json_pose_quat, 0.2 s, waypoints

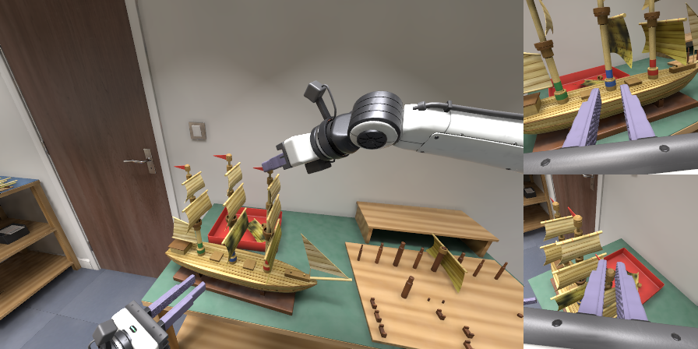R 609 -104 448, 76 41 -51, 48 -88 1, 14. L 546 106 146, 75 -66 -9, -66 -75 0, 30. Base. Camera 161 -14 624, 91 -14 -40, -15 -99 0
{"right": {"position": [0.609, -0.104, 0.448], "rotation": [0.119, -0.843, -0.215, -0.478], "gripper": 0.014}, "left": {"position": [0.546, 0.106, 0.146], "rotation": [0.237, 0.690, -0.261, 0.632], "gripper": 0.030}, "base": [0.000, 0.000, 0.000]}

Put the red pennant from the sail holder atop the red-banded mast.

{"right": {"position": [0.609, -0.104, 0.447], "gripper": 0.030}}
